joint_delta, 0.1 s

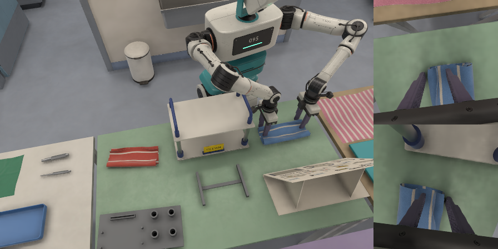R joints 104 5 -128 103 -86 52 13, 387 -14 14, 5 1 -100, -98 19 -5, 50. L joints 95 42 -120 109 -97 61 -33, 423 185 14, 5 -4 -100, 98 -19 5, 50. Torso joints 388. Base. Camera 962 -616 1142, -55 18 -81, 37 93 -5

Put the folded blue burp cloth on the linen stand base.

R494501498490502499490486 L494496502488504496491487 T499
